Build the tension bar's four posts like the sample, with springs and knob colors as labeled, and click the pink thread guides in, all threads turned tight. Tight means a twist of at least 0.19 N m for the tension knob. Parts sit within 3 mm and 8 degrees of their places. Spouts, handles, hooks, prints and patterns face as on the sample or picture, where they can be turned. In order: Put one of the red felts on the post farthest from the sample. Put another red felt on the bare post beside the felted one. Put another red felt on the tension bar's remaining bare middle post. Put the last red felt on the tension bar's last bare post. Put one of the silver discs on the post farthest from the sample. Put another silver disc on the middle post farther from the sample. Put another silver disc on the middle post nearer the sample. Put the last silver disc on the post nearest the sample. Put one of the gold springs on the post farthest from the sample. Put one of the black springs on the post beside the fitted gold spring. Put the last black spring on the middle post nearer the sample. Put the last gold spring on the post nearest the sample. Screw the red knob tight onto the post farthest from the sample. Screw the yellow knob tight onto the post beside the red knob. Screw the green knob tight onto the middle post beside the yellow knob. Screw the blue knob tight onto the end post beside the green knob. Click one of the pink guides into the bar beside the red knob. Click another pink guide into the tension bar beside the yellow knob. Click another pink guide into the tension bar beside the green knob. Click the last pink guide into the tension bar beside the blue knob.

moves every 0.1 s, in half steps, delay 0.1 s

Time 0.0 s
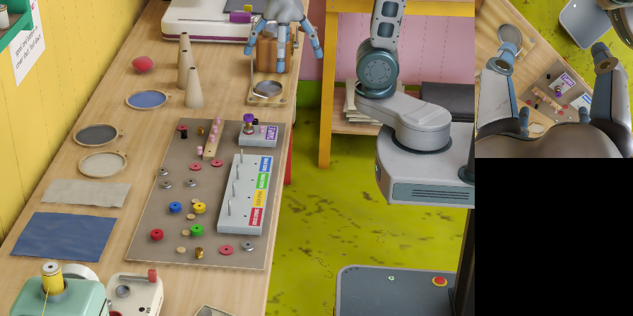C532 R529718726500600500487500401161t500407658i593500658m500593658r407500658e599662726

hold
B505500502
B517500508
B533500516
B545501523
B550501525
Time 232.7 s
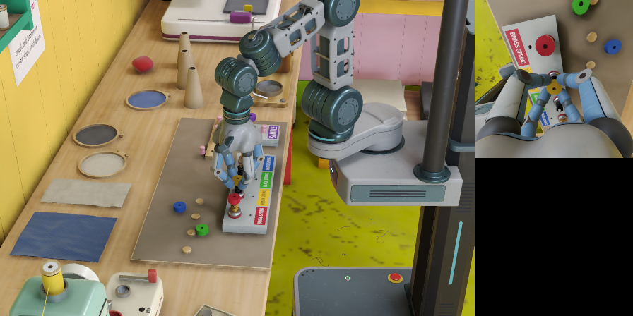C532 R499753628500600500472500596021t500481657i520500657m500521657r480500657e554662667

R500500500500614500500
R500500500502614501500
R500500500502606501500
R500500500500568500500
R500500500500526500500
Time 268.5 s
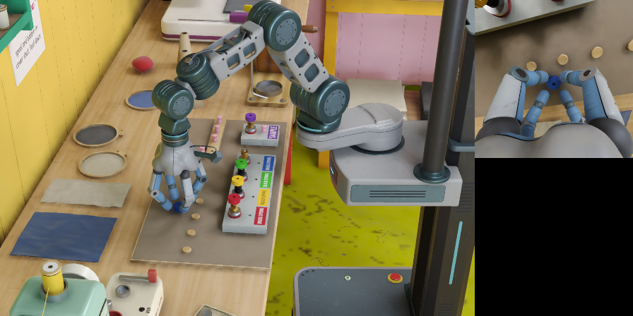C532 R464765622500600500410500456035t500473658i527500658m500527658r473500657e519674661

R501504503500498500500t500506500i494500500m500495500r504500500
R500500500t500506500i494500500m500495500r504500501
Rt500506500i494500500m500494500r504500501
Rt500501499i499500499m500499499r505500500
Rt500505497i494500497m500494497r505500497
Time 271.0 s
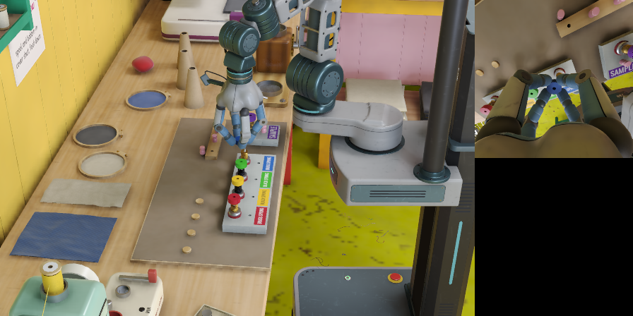C532 R502747664500600500592501538021t500481657i520500658m500521657r480500657e553662712

R505512506500474500500
hold
hold
hold
hold
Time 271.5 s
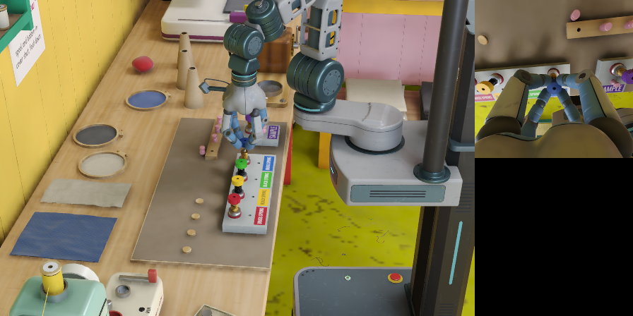C532 R503749665500600500584500554021t500481657i520500658m500521657r480500657e553662712

hold
R499502497
R499508497
R499510497
R500510500
R500510500
R500508500
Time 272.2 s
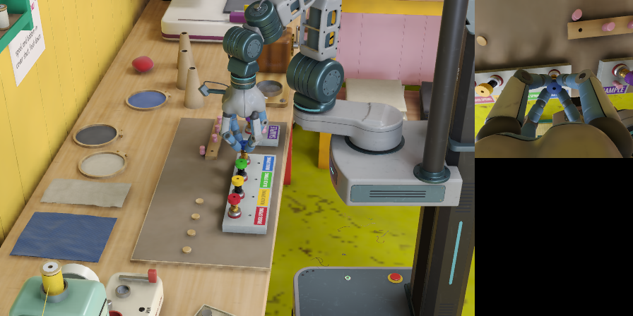C532 R502751665500600500584500554021t500481657i520500658m500521657r480500657e552662711

R500506500
R500502500t500512495i481501490m501480490r517501491
Ri481501490m501480490r517501491
R500500500i481501490m501480490r517501491
Ri481501490m501480490r517501491
R500500500500508500500t500511495i482501491m501481491r517501492
R500500500500520500500i482501491m501482491r516501492
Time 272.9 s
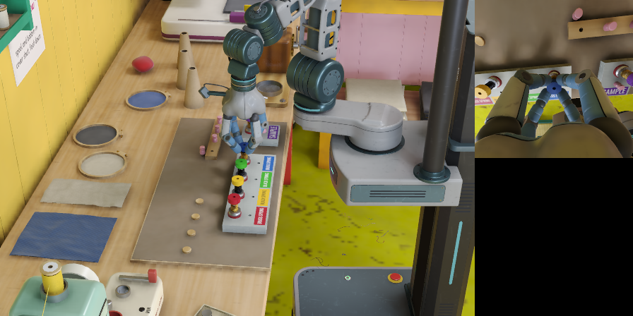C532 R502752665500600500584500554021t500481658i520500657m500521657r480500657e552662711

R500500500500546500500i483501491m501483491r516501492
R500500500500580500500i483501491m501483491r515501492
R500500500500602500500t500510495i483501492m501483492r515501493
R500500500501608498500i483501492m501483492r515501493
R500500500501610498500i483502492m501483492r515502493
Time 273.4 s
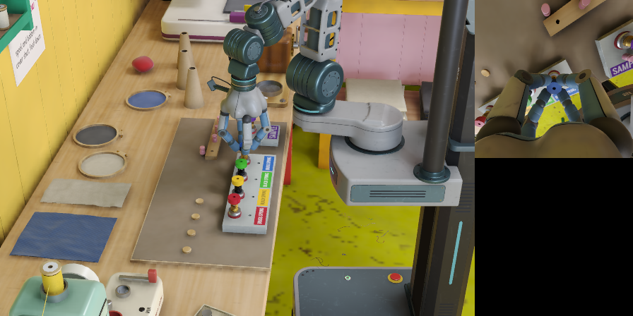C532 R503752665500600500600500494021t500481658i520500658m500521657r480500657e553662710

R501500498500610500500i483502492m501483492r515502493
R501500498500610500500i483502492m501483492r515502493
R499500497500610500500i483502492m501483492r514502493
R499500497500610500500i483502492m501484492r514502493
R499500497500610500500i483502492m501484492r514502493
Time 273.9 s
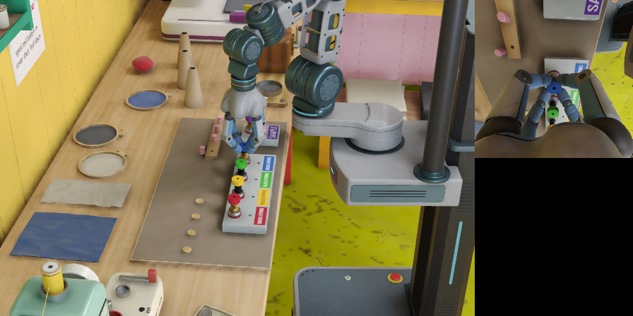C532 R503752665500600500548500412021t500481658i520500658m500521657r480500657e556663708

R499500497500610500500i483502491m501484492r514502493
R499500497500610500500i483502491m501484492r514502493
R497500497500610500500i483502491m501484492r514502493
R496500499500610500500i483502492m501484492r514502493
R496500499499612502500i483502492m501484492r514502493
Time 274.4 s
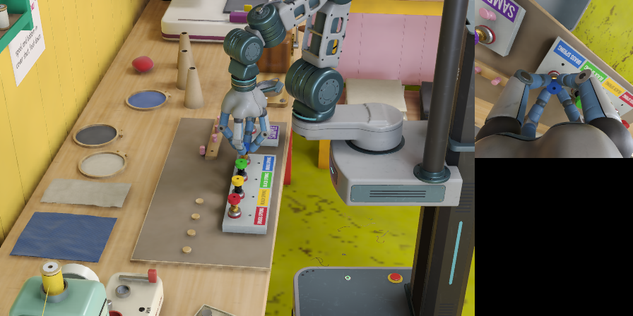C532 R503752665501600500452500412021t500481658i520500658m500521657r480500657e559663703

R496500499499612502500i483502492m501484493r514502493
R496500499500610500500i483502492m501484493r514502493
R496500499500610500500i483502492m501484493r514502493
R496502499500610500500i483502491m501484492r514502493
R496502499500610500500i483502492m501484492r514502493
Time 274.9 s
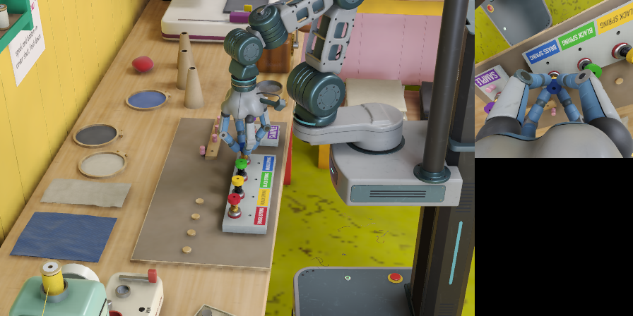C532 R503752665500600500400500494021t500481658i520500658m500521657r479500657e563664697

R496500499502610501500i484501492m502484492r515501493
R497500501502612501500i484501492m502484492r515501493
R497502501499612502500i484501492m502484493r515501493
R497502501499610502500i484501492m502484493r515501493
R497500501500610500500i484501492m502484493r515501493
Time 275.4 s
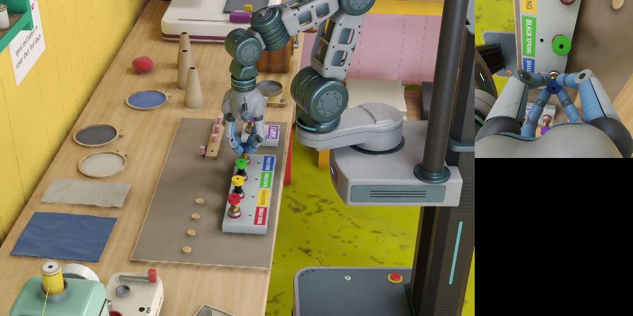C532 R503752665500600500442500582021t500481658i519500658m500521657r479500657e567664688

R497502501500610500500i484501492m502484492r515501493
R497502501500610500500i484501492m502484492r515501493
R499502502500610500500i484501492m502484492r515501493
R500502500500610500500i484501492m502484492r515501493
R500502500502610501500i484501492m502484492r515501493
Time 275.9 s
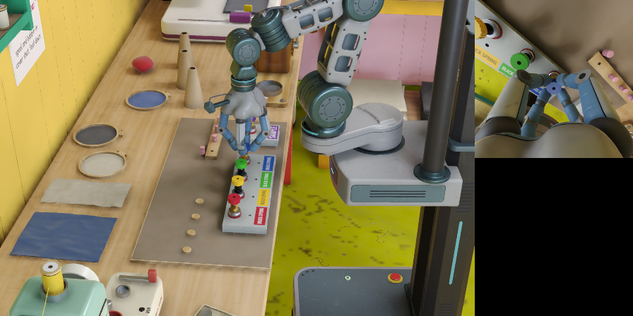C532 R503752665500600499538501592021t500481658i519500658m500521658r479500657e570664679

R500502500501586498500i484501492m502484492r515501493
R500502500500544500500i484501492m502484492r515501493
Ri484501492m502484492r515501493
Ri484501492m502484492r515501493
Ri484501492m502484492r515501493
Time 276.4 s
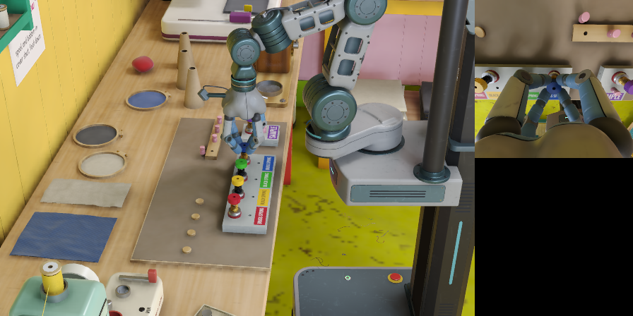C532 R503752665500600500578500563021t500481658i519500658m500521658r479500657e570664676

Rt500507497i488501494m501488494r511501495
R500500500500500500500t500503499i496500498m500496498r504500498
R500500500500498500500t500499500i501500500m500501500r499500500e497500510
R502502501500476500500t500497500i503500500m500503500r497500500
R501502503500450500500t500495500i505500500m500505500r495500500
R500500500500420500500t500490500i509500500m500509500r490500500
R500500500500398500500i507500500m500506500r494500500
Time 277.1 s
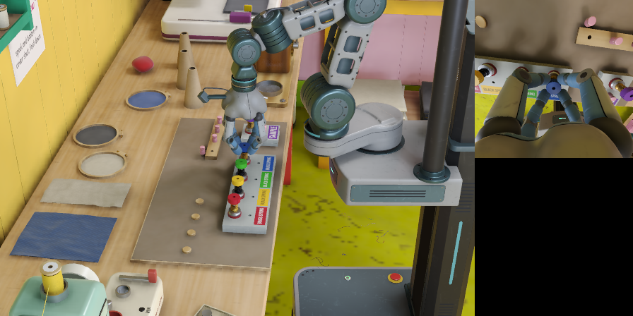C532 R503753665500600500560500580030t500476658i524500658m500525658r475500657e570664680

R500500500500388500500t500496500
R500500500500386500500
R500500500500386500500
R499500502500386500500
R499500502500386500500
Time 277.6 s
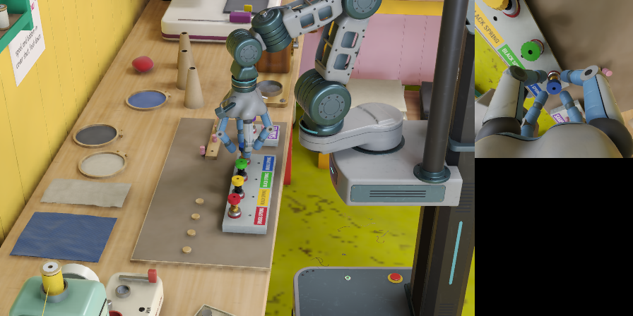C532 R503753665500600500463500593040t500470658i530500658m500530658r470500657e567664688

R500500500501386498500
R500500500501386498500
R500500500500386500500
R500500500498386499500
R500500500500386500500
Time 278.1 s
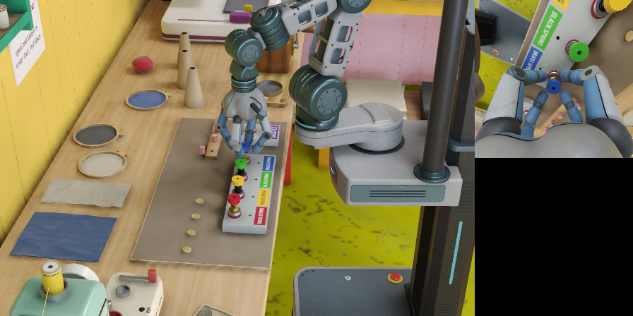C532 R503753665500600500401500515040t500471658i530500658m500530658r470500657e563664697

R500500500500386500500
R500500500500386500500
R500500500500386500500
R498500499500386500500
R500498500500386500500
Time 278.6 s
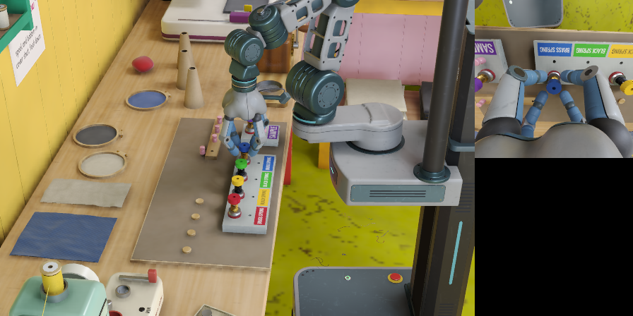C532 R503753665499600500438500422040t500471658i530500658m500530658r470500657e559663703

R500500500500386500500
R500500500500386500500
R500500500500386500500
R499500502500386500500
R499500502500388500500
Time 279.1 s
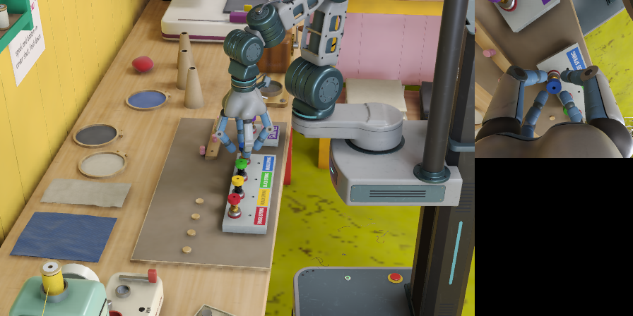C532 R503753665500600500537500407040t500471658i530500658m500530658r470500657e555662708

R500500500500386500500
R502500501500386500500t500506500i494500500m500494500r505500500
R500498500500386500500
R500500500500386500500t500506500i494500500
R500500500500386500500t500506500i494500500m500494500r505500500
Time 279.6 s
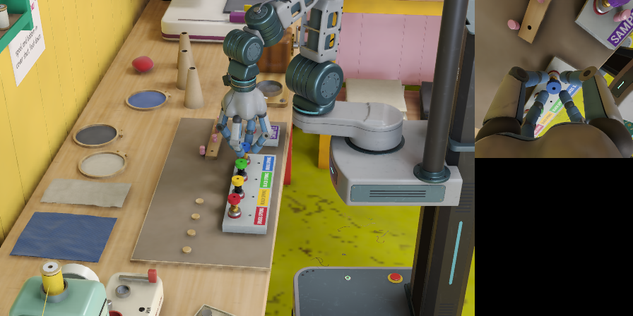C532 R503753665500600500599500485031t500476658i525500658m500525658r474500657e552662710

R500500500500394500500t500506500i494500500m500494500r505500500
R500500500500432500500t500506500i494500500m500494500r505500500
R500500500499478502500t500501499i499500499m500499499r505500500
R500500500500520500500t500505497i493500497m500493497r505500498
R500500500500550500500t500509495i488500493m500487493r510500494
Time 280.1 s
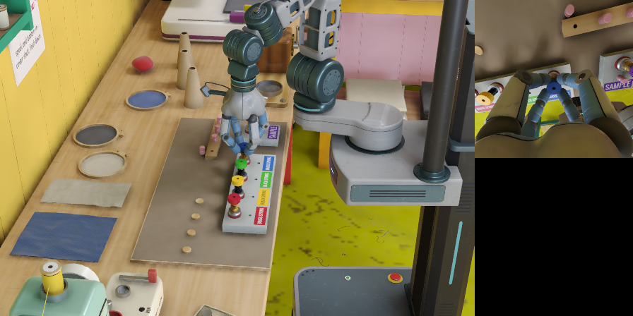C532 R503752665500600500591500542024t500479659i521500658m500522658r478500658e552662711

R500500500500578500500t500511495i485500493m500485493r513500493
R500500500500602500500t500511495i484500492m500484492r514500493
R500500500500612500500t500511495m500484492
R500498500500614500500
R500498500500614500500t500511495
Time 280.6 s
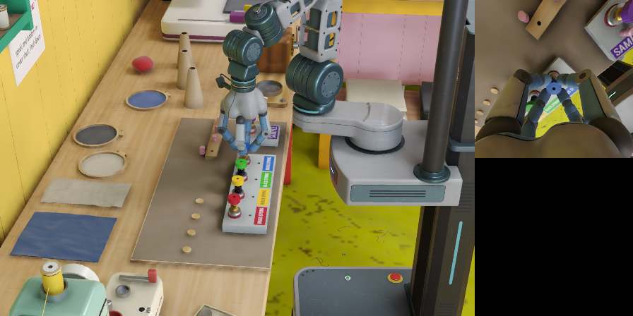C532 R503753665500600500593500463021t500480658i520500657m500521657r479500657e553662710

R500500500500614500500
R500500500500614500500
R500498500500614500500
R498500499500616500500
R498500499500616500500
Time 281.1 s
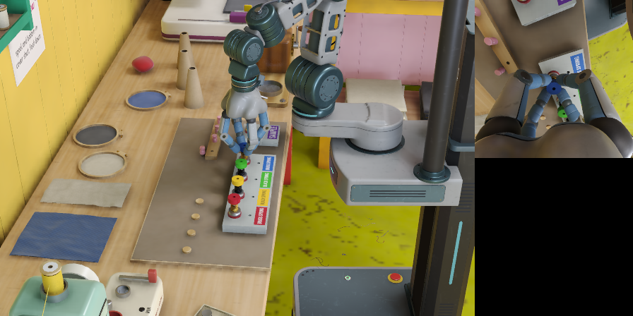C532 R503753665500600500514500401021t500481658i520500657m500521657r479500657e556663707

R498498499500614500500
R498500499500614500500
R498500499500614500500
R498500499500614500500
R498500499500614500500
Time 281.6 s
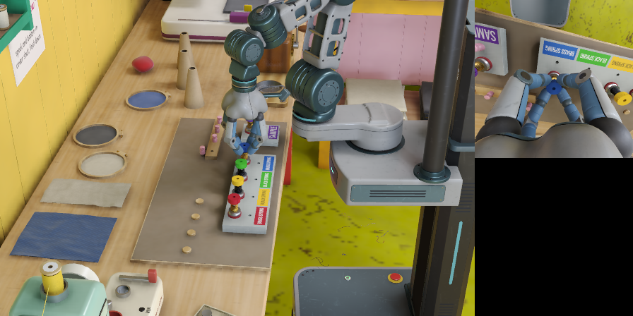C532 R503753665500600500421500438021t500480658i520500657m500520657r480500657e560663702

R498500499500614500500
R497500501500614500500
R497500501500614500500
R499500502500616500500
R499500502500616500500
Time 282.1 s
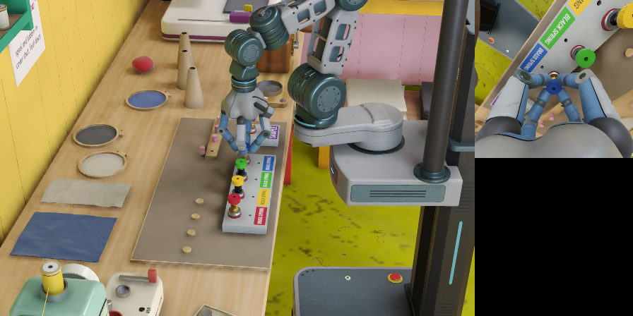C532 R503753665500600500407500537021t500480658i520500657m500520657r479500657e564664694

R499500502500614500500
R499500502500614500500
R500500500500614500500
R500500500502614501500
R500500500502614501500
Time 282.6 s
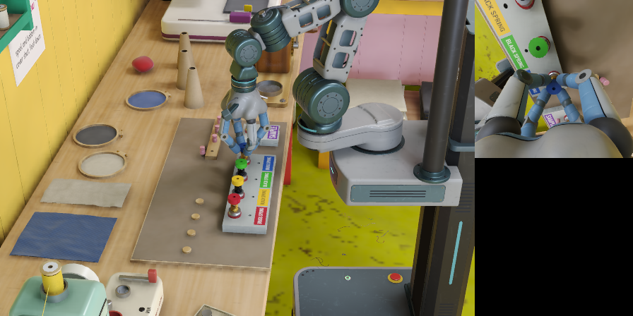C532 R503753665500600500485500599021t500480658i520500657m500520657r479500657e568664685

R500500500500614500500
R499500502500614500500
R500500500500606500500
R500500500500568500500
hold
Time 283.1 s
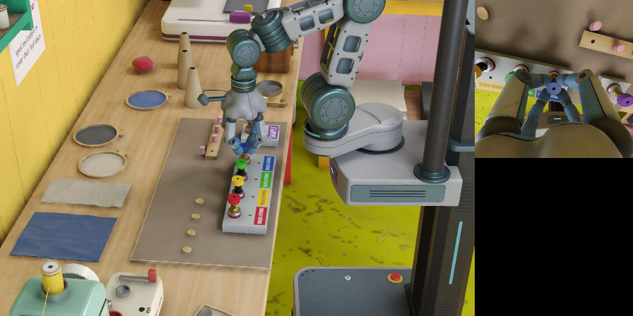C532 R503753665500600500575500567021t500481658i520500657m500520657r480500657e570664677

hold
R500500500500500500500
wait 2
Rt500505498i492500497m500492497r507500497
R500500500500498500500t500501500i499500500m500501500r499500500
R500500500500478500500t500498500i502500500m500502500r498500500
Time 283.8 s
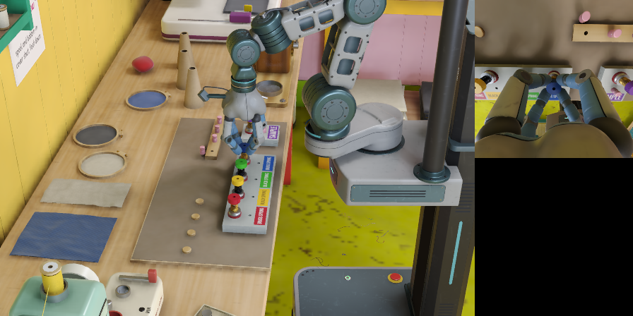C532 R503753665500600500578500563022t500480658i520500658m500521658r479500657e570664677

R500500500500450500500t500496500i504500500m500504500r496500500
R500500500500420500500t500490499i509500499m500508499r491500499
R500500500500398500500m500508499r492500500e493504536
R501500503500388500500t500495500m500505500r496500500
R501500503500386500500i502500500m500501500
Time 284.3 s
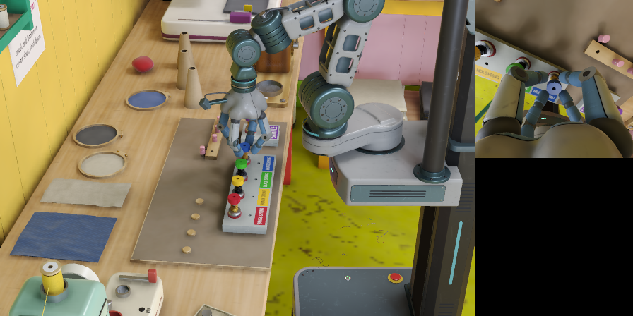C532 R503753665500600500525500597040t500470657i528500657m500529657r470500657e568664683

R500500500500386500500
R498500499500386500500
R500500500500386500500
R500500500500386500500
R500500500501386498500
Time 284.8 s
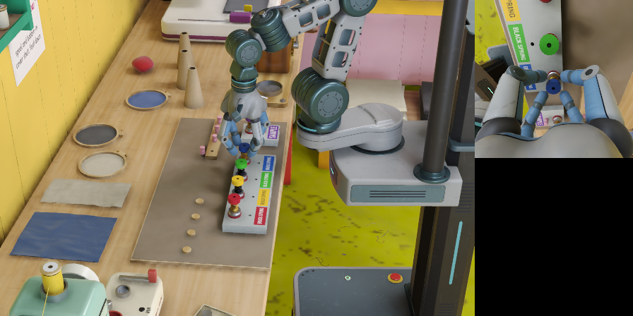C532 R503753665499600500428499570040t500470658i530500657m500529657r471500657e566664692

R500500500501386498500
R500500500498386499500
R500500500498386499500
R499500502500386500500
R500500500500388500500
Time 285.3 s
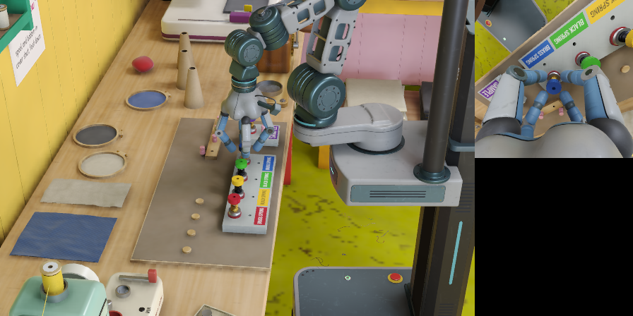C532 R503753665500600500404500473040t500470658i530500657m500529657r471500657e561664700

R500498500500388500500
R500498500500386500500
R500500500500386500500
R500500500500386500500
R500500500500386500500
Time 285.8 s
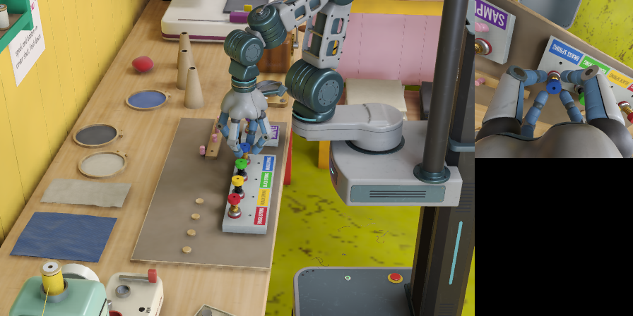C532 R503753665500600500475500403040t500470658i530500657m500529657r471500657e557663706

R500500500500386500500
R499500502500386500500
R500500500500386500500
R500500500500386500500
R500500500500386500500t500506499i496500500m500496500r504500500
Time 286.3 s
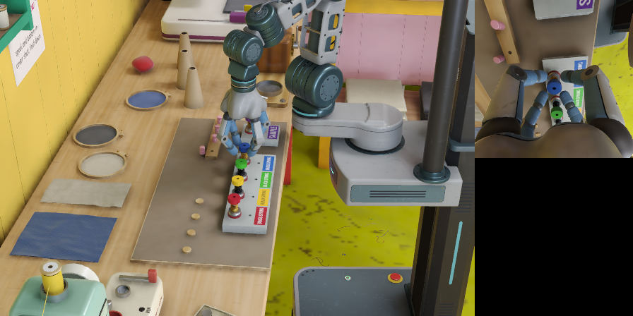C532 R503753665500600500571500430040t500470658i530500657m500529657r471500657e554662709

R500500500500386500500t500506499
R500500500500386500500t500505500i495500500m500496500
R500500500500386500500t500504500i495500500m500496500r504500500
R499500502500394500500t500504500i495500500m500496500r504500500
R500500500500432500500t500504500i495500500m500496500r504500500
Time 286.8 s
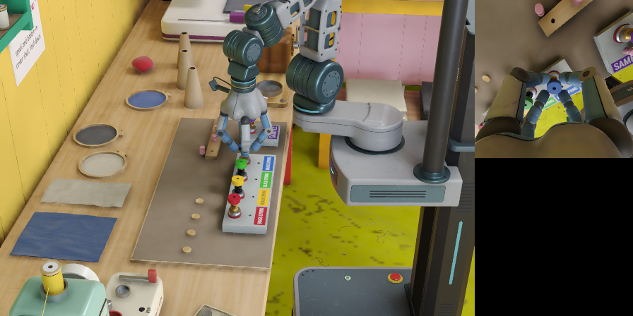C532 R503753665500600501597499526028t500477657i524500657m500524657r475500657e551662711

R500500500498478499500t500502500i495500500m500496500r504500500
R502500501498520499500t500499500i498500500m500501500r499500500
R500500500500550500500t500506497i491500496m500492496r508500497
R500500500500578500500t500512494i483500491m500483491r517500491
R501500498500602500500t500516492i477500487m500477488r524500488
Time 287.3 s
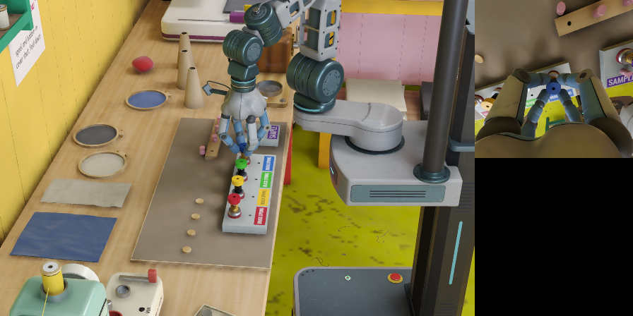C532 R503753665501600500598499522023t500480657i520500657m500521657r478500657e552662711

R500498500500612500500r522500488
R500498500502614501500
R500498500502614501500
R500498500500614500500
R500498500500614500500
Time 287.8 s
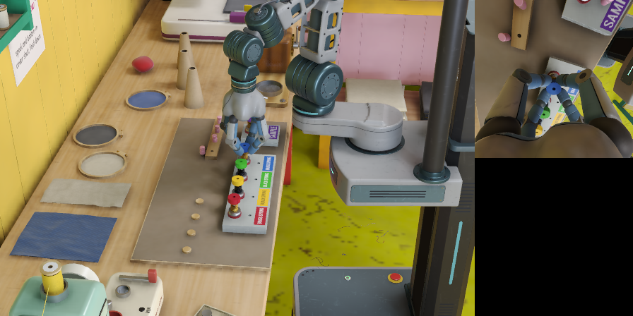C532 R503753665500600500570500428021t500481656i519500657m500520656r480500656e554662709

R498498499500616500500
R498498499500616500500
R498498499500614500500
R498498499500614500500
R498498499500614500500
